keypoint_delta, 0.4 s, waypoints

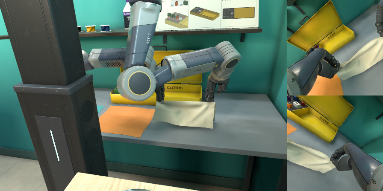R 246 358 758, -6 100 3, 26 -1 97, 0, tips 18 49 121, 26 51 124, 8 52 124, -10 43 56, -22 42 51. L 48 358 803, 7 100 1, -26 2 -97, 0, tips 15 -37 123, 24 -46 124, 5 -42 122, -10 -43 56, -22 -42 51. Base. Camera 480, -2 39 92, 100 6 0

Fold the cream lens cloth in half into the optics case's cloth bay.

R500491500500500499500500499t502525485i493486493m496486492r500499500l501499501 L500492501499500498499500498t504468484i493517491m499511493r500500500l500500500 B500500500
